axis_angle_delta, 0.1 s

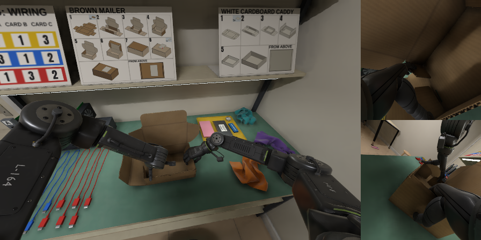R 471 -119 31, 0 21 -98, -1 98 21, 23, tips 13 25 103, 18 61 105, 4 62 105, -10 62 102, -23 60 92. L 454 101 62, -19 33 -92, -97 -19 13, 81, tips 13 30 90, 20 -108 91, 3 -110 92, -11 -110 89, -25 -104 72. Base. Head -8 40. Camera 137 -12 629, 75 -11 -65, -14 -99 0

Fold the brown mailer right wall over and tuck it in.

right position: -0.2 -0.3 -1.1; rotation: -0.04 0.22 -0.97 0.5; gripper: 0.6; thumb: -0.1 0.5 -0.1; index: 0.0 -0.8 -0.2; middle: 0.0 -0.3 -0.1; ring: 0.0 -0.1 -0.1; little: 0.0 0.0 0.0
left position: 0.0 0.0 -0.3; rotation: 0.93 0.27 -0.23 0.8; thumb: 0.1 -0.3 0.2; index: -2.0 1.4 0.4; middle: 2.1 -0.2 -0.5; ring: 0.0 0.0 0.0; little: 0.0 -0.1 -0.1
base: 0.0 0.0 0.0
